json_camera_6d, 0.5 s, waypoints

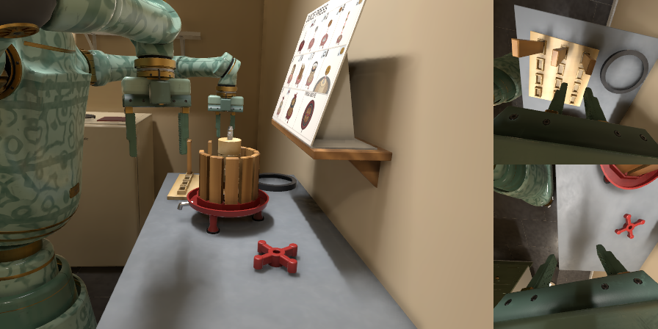R -156 -28 624, 1 99 13, 92 -6 39, 76. L -71 -101 1151, -4 97 24, 100 3 6, 32. Base. Camera 362, 4 -97 -24
{"right": {"position": [-0.156, -0.028, 0.624], "rotation": [-0.391, -0.119, 0.913, 0.921, -0.058, 0.386], "gripper": 0.076}, "left": {"position": [-0.071, -0.101, 1.151], "rotation": [-0.053, -0.239, 0.970, 0.998, 0.030, 0.062], "gripper": 0.032}, "base": [0.000, 0.000, 0.000]}

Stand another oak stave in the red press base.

{"right": {"position": [-0.156, -0.028, 0.624], "rotation": [-0.391, -0.118, 0.913, 0.921, -0.057, 0.386], "gripper": 0.076}, "left": {"position": [-0.054, -0.100, 1.196], "rotation": [-0.038, -0.239, 0.970, 0.998, 0.030, 0.046], "gripper": 0.032}, "base": [0.000, 0.000, 0.000]}
